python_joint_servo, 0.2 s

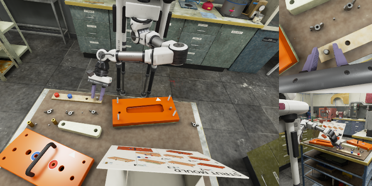R joints -37 102 92 134 121 78 -91, 670 -200 46, 59 -13 -80, -22 -98 0, 36. Torso joints 627. Base. Camera 1126 -7 649, -65 4 -76, -5 99 10
arm.servo_j([-0.653, 1.782, 1.607, 2.345, 2.103, 1.367, -1.588])
arm.gripper.move(0.036)
torso.move(0.627)
base.move(0.000, 0.000, 0.000)

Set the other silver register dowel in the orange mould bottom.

arm.gripper.move(0.000)
